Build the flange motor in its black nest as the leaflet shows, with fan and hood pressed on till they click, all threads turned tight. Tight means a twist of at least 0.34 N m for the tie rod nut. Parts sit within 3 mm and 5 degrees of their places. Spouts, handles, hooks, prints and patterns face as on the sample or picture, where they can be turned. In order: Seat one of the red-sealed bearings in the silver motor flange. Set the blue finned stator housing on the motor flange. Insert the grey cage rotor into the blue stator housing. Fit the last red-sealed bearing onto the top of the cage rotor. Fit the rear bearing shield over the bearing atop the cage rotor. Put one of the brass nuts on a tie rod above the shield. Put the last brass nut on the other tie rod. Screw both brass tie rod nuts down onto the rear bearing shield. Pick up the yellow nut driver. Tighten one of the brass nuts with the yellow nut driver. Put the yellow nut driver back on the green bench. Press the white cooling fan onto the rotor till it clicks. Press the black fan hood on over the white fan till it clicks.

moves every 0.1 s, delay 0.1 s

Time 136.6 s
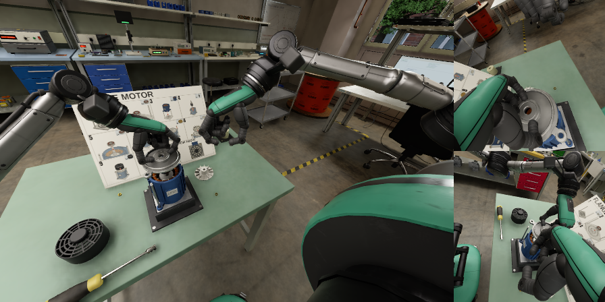C540 R500553321501596473400500495011t517528606i518565608m506544574r490540566l478539560e598518303 L460574328516597482426500433023t517480607i517428608m507455563r490458556l478458551e409561249 E467532

hold
hold
L500500499
L501502498
L502503498500501500500
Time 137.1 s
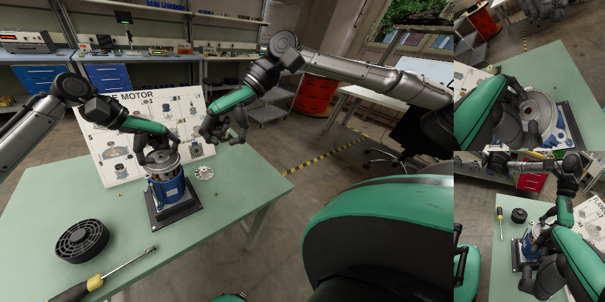C540 R500553321501596473400500495011t517528606i518565608m506544574r490540566l478539560e598518303 L460574327516597483426500433023t517480607i517428608m507455563r490458556l478458551e409562249 E467532

L502503498
hold
hold
hold
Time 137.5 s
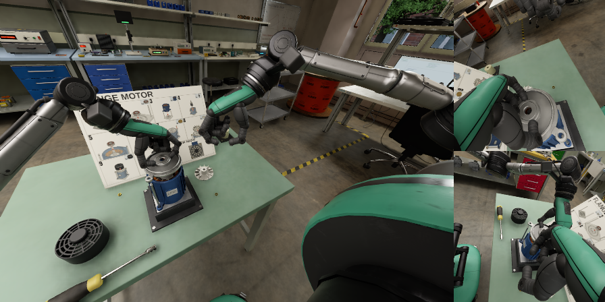C540 R500553321501596473400500495011t517528606i518565608m506544574r490540566l478539560e598518303 L461576327516597482425500433023t517480607i517428608m507455563r490458556l478458551e409562249 E467532

L500501499
L500504499
L500506499
L500506500
L500506500
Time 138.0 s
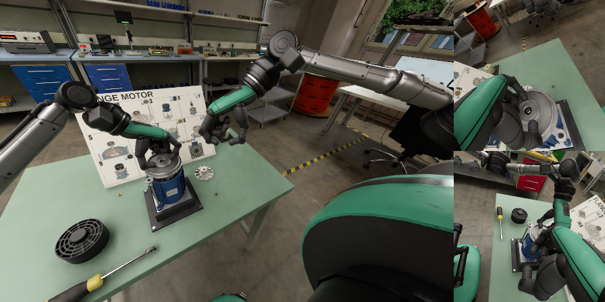C540 R500553321501596473400500495011t517528606i518565608m506544574r490540566l478539560e598518303 L460577327516597482425500433023t517480607i517428608m507455563r490458556l478458551e408563248 E467532

L500506500
L500507499
L500508499
L500511500
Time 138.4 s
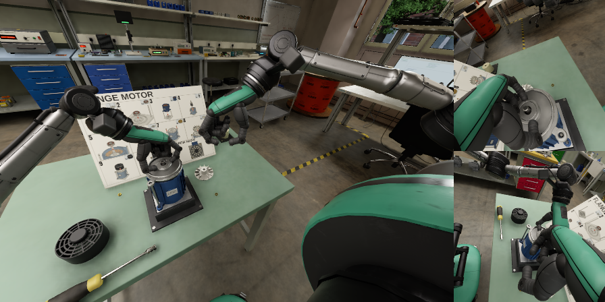C540 R500553321501596473400500495011t517528606i518565608m506544574r490540566l478539560e598519303 L461580327516597483425501433023t517480607i517428608m507455563r490458556l478458551e409565248 E467532

L500513500t501486495i502513496r500499500
L500514500
L499517500
L500517500t500486496i503514494
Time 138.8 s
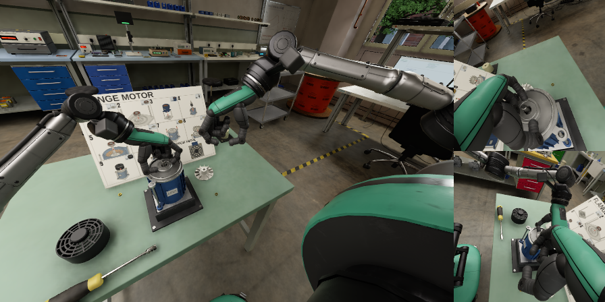C539 R500553321501596473400500495011t517528606i518565608m506544574r490540566l478539560e598519303 L461583328516597483425501433023t518480606i517428608m507455563r490457556l478458551e409566248 E467532

hold
hold
L500513499
hold
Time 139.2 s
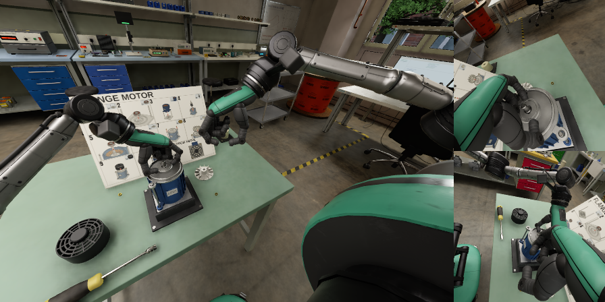C540 R500553321501596473400500495011t517528606i518565608m506544574r490540566l478539560e598519303 L460583327515597483425500434023t519480606i518428607m507455563r490457556l478458551e409566248 E467532

L500509499
L500502499t499487497i501514495
L500500499t499494499i500507498
Lt501500500i501500500
L500500500t501501500i501499500
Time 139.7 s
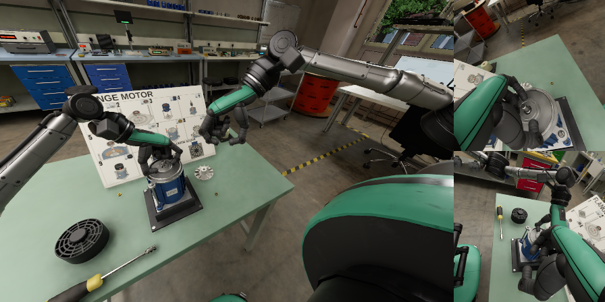C540 R500553321501596473400500495011t517528606i518565608m506544574r490540566l478539560e598518303 L461582327516597482425500433023t518480607i517427608m507455563r490457556l478458551e409566247 E467532

Lt500502500i501498500
Lt499503500i500498500
Lt498504500i499497500
Lt498504501i499497500
Lt499504501
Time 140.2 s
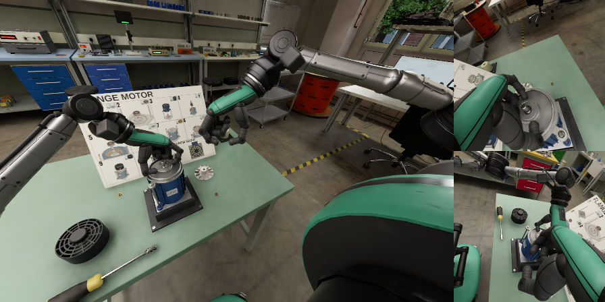C540 R500553321501596473400500495011t517528606i518565608m506544574r490540566l478539560e598518303 L461583327516597482425500433028t518483607i517424608m507455563r490457556l478458551e409566247 E467532

Lt500503500i500499500
hold
hold
L499493499
L499484499t498498499i499503500m500501511r500503510l501503509
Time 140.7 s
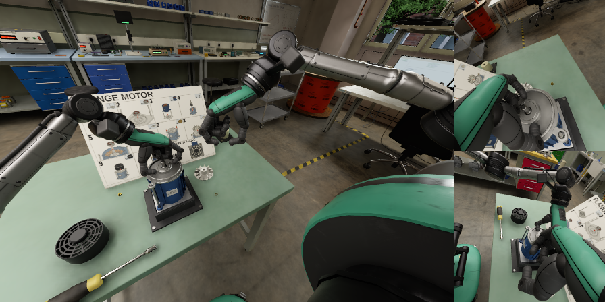C540 R500553321501596473400500495011t517528606i518565608m506544574r490540566l478539560e598519303 L461582327516597482425500433031t518485607i517423608m507455563r490457556l478458551e409565247 E467532

L498475500t499491499i500508500
L495472501501500500500t500488499i501512500
L479480502502498501500t501489500i501510500
L462492502503496503500t501492500i500505500
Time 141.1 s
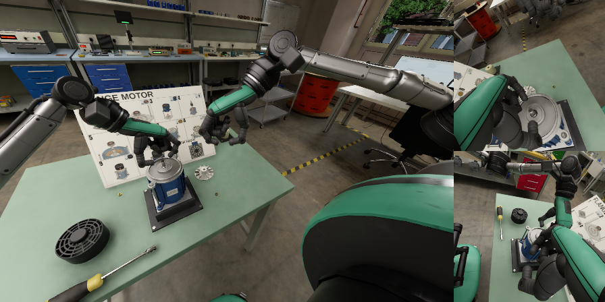C540 R500553321501596473400500495011t517528606i518565608m506544574r490540566l478539560e598518303 L459572327516597483426501433017t517476606i517432608m507456574r490460566l479461559e407561249 E467532

L453506501503495504500t500499500i500501500
L452515501503495504500t500504499i501503499m500500499r500500499l500500499
L456526502504495504500t500504500i500501500m500500501r500499500l500499500
L460534502504496504500t500497500i500501500
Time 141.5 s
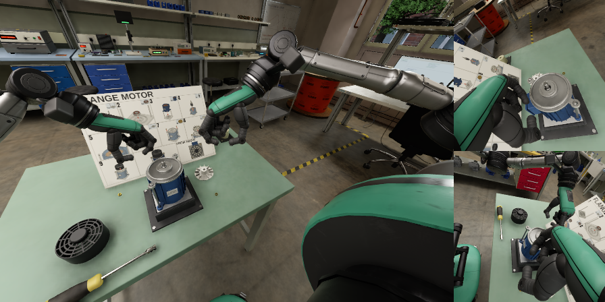C540 R500553321501596473400500495011t517528606i518565608m506544574r490540566l478539560e598519303 L442575328512599488430500429012t517473606i518435608m507456574r490460566l479461559e403561244 E467532

L465540501504496504500t500496500r500500501l500500501e490512481
L468543501504495505500t500496500
L471546500503494505500t501497498i501505498m500500499r500500499l500500499
L475547500503495504500t500499500i500500501m499500500r500500499l501500500
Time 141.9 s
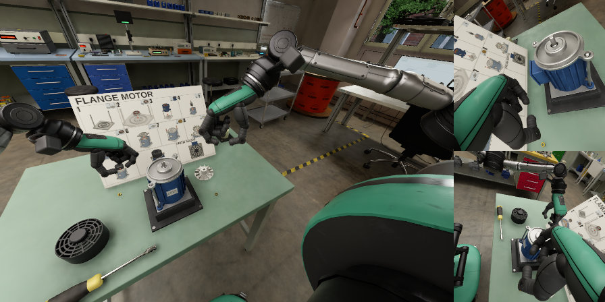C540 R500553321501596473400500495011t517528606i518565608m506544574r490540566l478539560e598519303 L425593330506600495436500423010t517471606i518436608m507456575r490460566l479461560e398568234 E467532

L478547500504495504500t500497499i500503499m500500499l500500499
L480543500504496504500t500500501i500498501m499500500r500500501l500500501
L485533500503497503500i500498500
L491521500502498502500
